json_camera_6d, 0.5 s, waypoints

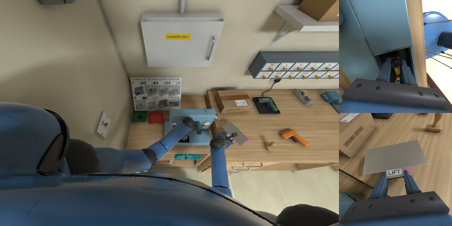R 413 178 861, 64 1 76, 54 71 -46, 44. L 112 182 927, 0 54 84, -43 76 -49, 27. Base. Head 15 57. Camera 1744, 0 -54 -84
{"right": {"position": [0.413, 0.178, 0.861], "rotation": [0.544, -0.706, -0.453, 0.537, 0.708, -0.458], "gripper": 0.044}, "left": {"position": [0.112, 0.182, 0.927], "rotation": [0.904, 0.359, -0.231, -0.427, 0.763, -0.485], "gripper": 0.027}, "base": [0.000, 0.000, 0.000], "head": [0.256, 1.002]}

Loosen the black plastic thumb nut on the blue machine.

{"right": {"position": [0.413, 0.178, 0.860], "rotation": [0.542, -0.706, -0.456, 0.537, 0.708, -0.458], "gripper": 0.034}, "left": {"position": [0.113, 0.182, 0.927], "rotation": [0.037, 0.842, -0.539, -0.999, 0.032, -0.017], "gripper": 0.027}, "base": [0.000, 0.000, 0.000], "head": [0.254, 1.001]}
